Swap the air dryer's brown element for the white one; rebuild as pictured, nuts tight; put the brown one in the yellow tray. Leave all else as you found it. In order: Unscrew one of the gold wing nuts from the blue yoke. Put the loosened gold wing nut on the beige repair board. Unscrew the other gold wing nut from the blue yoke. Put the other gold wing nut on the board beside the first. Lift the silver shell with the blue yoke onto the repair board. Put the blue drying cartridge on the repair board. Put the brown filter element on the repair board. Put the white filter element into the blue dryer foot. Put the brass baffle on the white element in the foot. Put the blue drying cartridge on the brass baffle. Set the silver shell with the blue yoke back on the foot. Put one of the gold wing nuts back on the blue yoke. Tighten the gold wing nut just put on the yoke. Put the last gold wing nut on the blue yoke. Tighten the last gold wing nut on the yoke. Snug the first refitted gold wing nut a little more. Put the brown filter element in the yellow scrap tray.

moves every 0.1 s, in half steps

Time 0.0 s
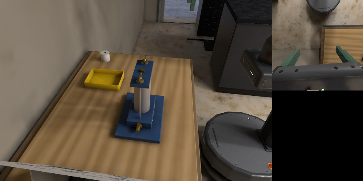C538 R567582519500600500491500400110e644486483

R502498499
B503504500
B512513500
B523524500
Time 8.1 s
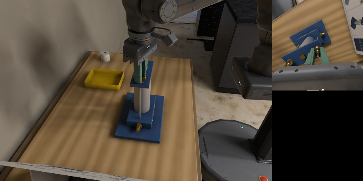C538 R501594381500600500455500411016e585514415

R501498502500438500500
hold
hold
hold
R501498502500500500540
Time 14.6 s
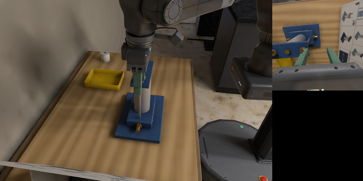C538 R502591368500600500481500402056e584518409

R531496534
R512498545
R490498544
R474498535
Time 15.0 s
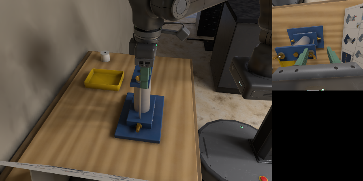C538 R505590374500600500482500402055e587513413

R466498523
R462498505
R464498487
R488504496
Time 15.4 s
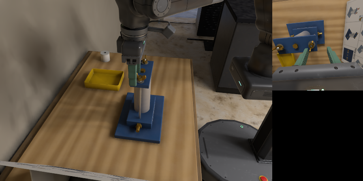C538 R497590377500600500481500402056e581519412

R528512526
R544510540
R528504524
hold
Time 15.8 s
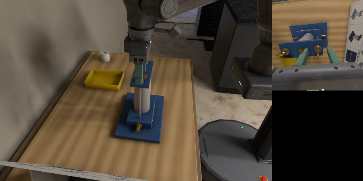C538 R502592381500600500481500402056e585513415

hold
R503498501500500500460
R503496503500500500460
R503496503500500500460
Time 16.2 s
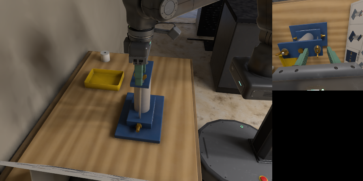C538 R501593381500600500481500402056e585513415

hold
R503498501500500500460
hold
hold
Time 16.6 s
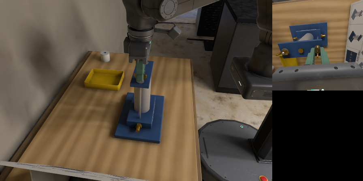C538 R501593381500600501481501402016e585513415

hold
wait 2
R501484502
R503466501
R508446504498502501500
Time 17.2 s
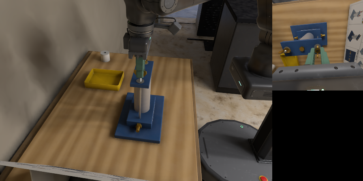C538 R501588381500600500481500402016e586513415

R517436505498508501500
R536448506500516500500
R553472507500524500500
R561494510500530500500
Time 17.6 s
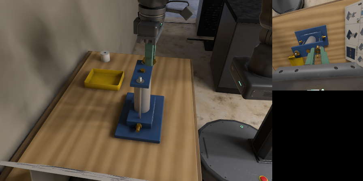C538 R510580382500600500467500405016e592506418

R562510512500536500500
R560524513500538500500
R556530514500538500500
R550536516500538500500
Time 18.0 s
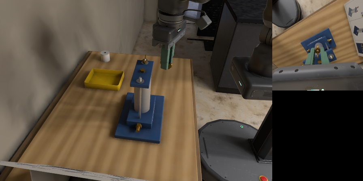C538 R522586384500600500442500419016e601500422

R547542517500538500500
R544546516500536500500
R540548518500536500500
R534550518500538500500
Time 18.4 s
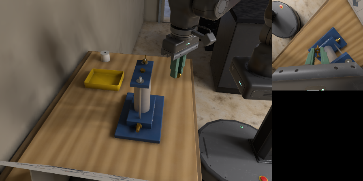C538 R531596387500600500422500438016e606497424

R529552517500538500500
R526556518500538500500
R522558520500538500500
R517558519500536500500
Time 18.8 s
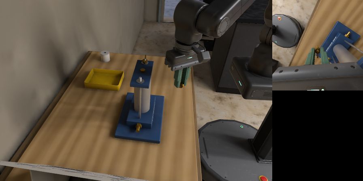C538 R536609391500600501407501463016e605497423

R513558519498536501500
R509558518498538501500
R507560519500538500500
R503562516500538500500
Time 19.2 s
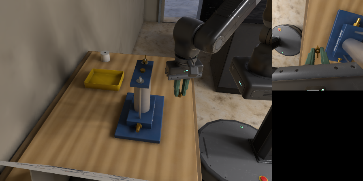C538 R537622394500600500400500491016e601500421

R501562515500536500500
R499570515500534500500
R496576512500532500500
R496574508501522502500
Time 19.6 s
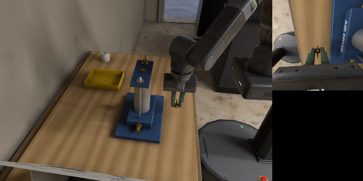C538 R536638397501600500401501516016e593507417

R500564506499510503500
R503542503
R503522503
R503508501500500500500
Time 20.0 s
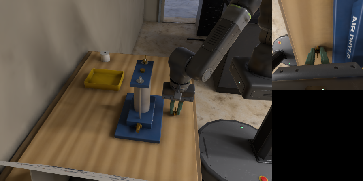C538 R536647397500600500402500518016e588512413

hold
hold
R500500500500500500524
hold
hold
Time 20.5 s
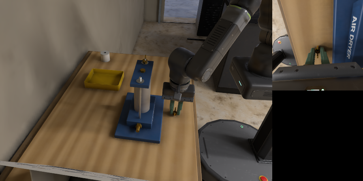C538 R536647397500600500402500518016e587513413

hold
hold
hold
R503490503
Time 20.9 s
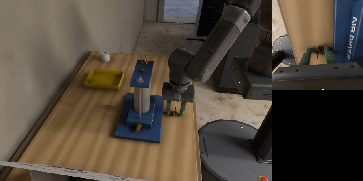C538 R536647397500600500402500518040e587513413

R503476503
R501452502
R501424502
R499406503
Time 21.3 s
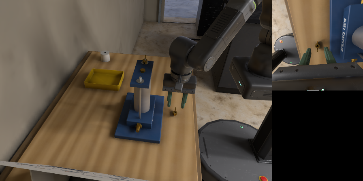C538 R536637397500600500402500518040e592507417

R497396503
R493394505
R487392507
R480394509
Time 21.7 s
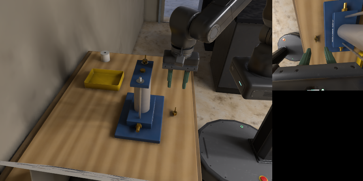C538 R534612398500600500402500518040e602498424

R472398512
R463402515500502500500
R452408519
R440418523
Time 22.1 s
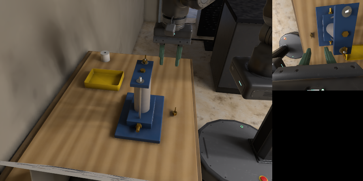C538 R526593401500600500402500519040e605495430

R427434528
R425458527
R430486525
R450514520
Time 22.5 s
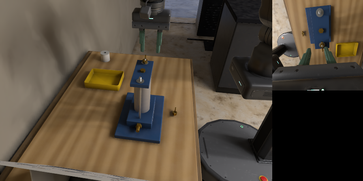C538 R509584407500600500402500519040e596500430

R474538511
R491544505
R499538503
R503528501
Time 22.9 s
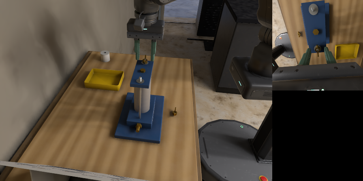C538 R506592408500600500402500519040e591503429

hold
R503500501
hold
R503498503500500500460
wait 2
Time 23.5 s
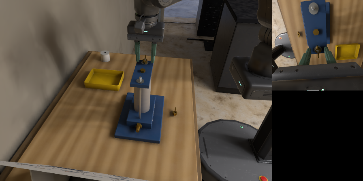C538 R506594408500600500402500519040e591503429

hold
hold
hold
R503498501
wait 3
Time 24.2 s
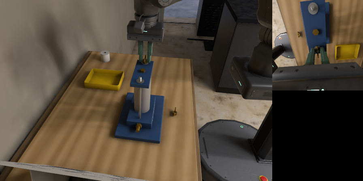C538 R506594408500600500402500519016e591503429

R503498501500458500500
R503498501500414500500
R503498501500396500500
R503498501500396500500
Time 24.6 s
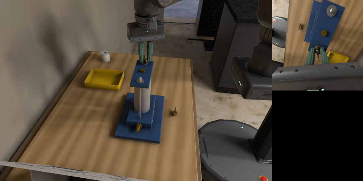C538 R506594408500600500402500478016e591503429

R503498501500396500500
R503498501500396500500
R503498501500394500500
R503498501500402500500
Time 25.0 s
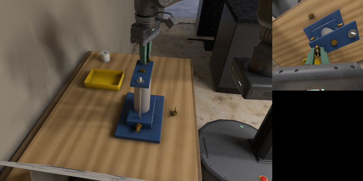C538 R506594408500600500455500411016e591503429

R503498501500440500500
R503498501500478500500
hold
hold
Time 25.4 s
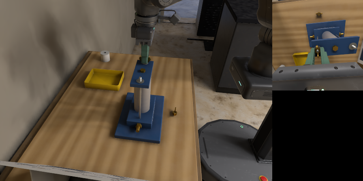C538 R506594408500600500481500402016e591503429

R503498501500500500540
hold
hold
hold
hold
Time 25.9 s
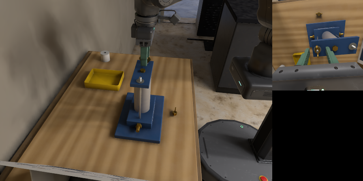C538 R506594408500600500481500402056e591503429

hold
R504496505
R506488517
R510482528
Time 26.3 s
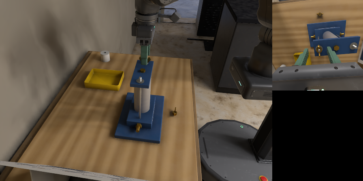C538 R507592410500600500481500402056e592503430

R524486521
R537494508
R536496517
R523498536
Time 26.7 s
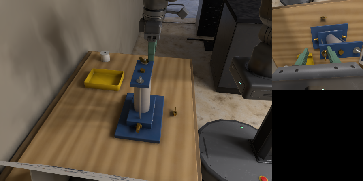C538 R513591413500600500481500402056e597499433

R503498544
R485498541
R470498530
R464498517
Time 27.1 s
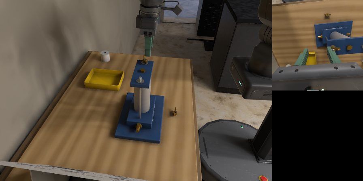C538 R509591420500600500481500402056e595499436

R460498500
R461498486
R474500469
R494498458
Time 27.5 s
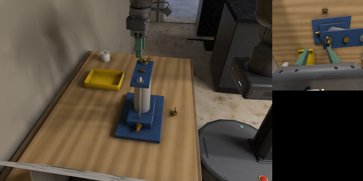C538 R502591417500600500481500402055e589503433

R516498462
R535498473
R545498484
R549498493
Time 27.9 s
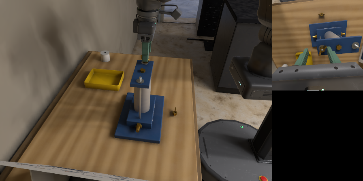C538 R508591411500600500481500402056e593501431

R540496516
R527496535
R509498543
R492498543
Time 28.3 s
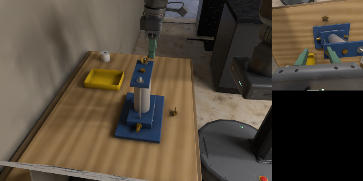C538 R513591416499600500481500402056e598498435

R475498532
R464498519
R458498502
R457498492
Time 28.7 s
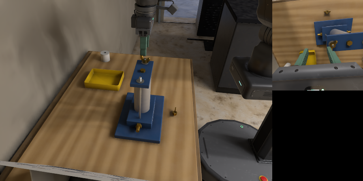C538 R505591420500600500481500402056e592501435

R470498475
R490498461
R514498461
R531498468
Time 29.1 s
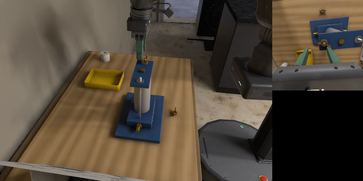C538 R504591413500600501481501402055e590503432

R542498481
R548498491
R544496510
R533496528
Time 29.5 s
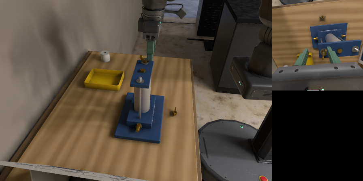C538 R511591412499600500481500402056e596499432

R515498541
R497498546
R479498535
R465498521
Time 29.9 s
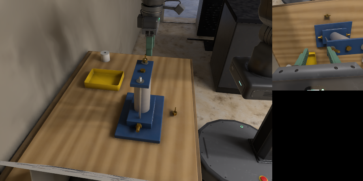C538 R511591420500600500481500402056e596498436

R458498506
R457498498
R469498477
R486498460
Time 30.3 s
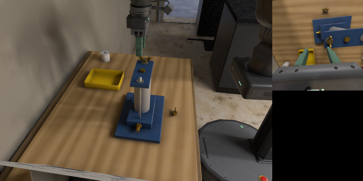C538 R502590418500600500481500402055e590503434

R509498459
R526498465
R539498478
R545498488
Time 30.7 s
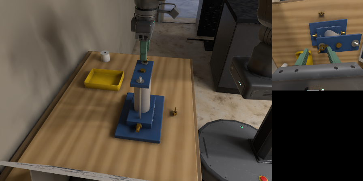C538 R507591411499600501481500402056e592502431

R547498507
R538496525
R520498539
R502498546
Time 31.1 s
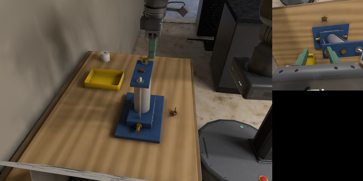C538 R513590415499600500481500402056e598498434

R482498538
R466498525
R459498510
R458498500
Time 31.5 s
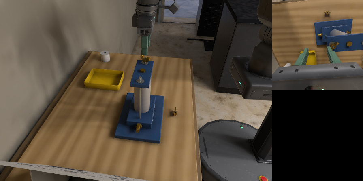C538 R506590421500600500481500402056e593500435

R466498482
R481498464
R502498459
R520498461
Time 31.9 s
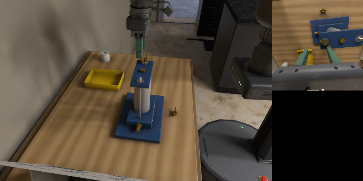C538 R503590415500600501481501402055e589503432

R535498473
R542496487
R542496506
R533498516
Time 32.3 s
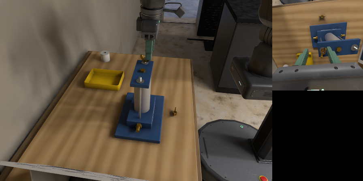C538 R511590412500600500481500402056e595500432

R498508494
R463516468
R467514472
R490504489
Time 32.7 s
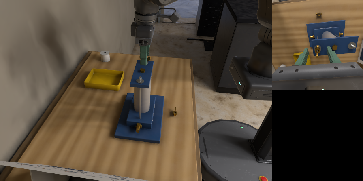C538 R506593408500600500481501402056e591503429

hold
R503496503500500500460
R501498502500500500460
R501500502500500500460
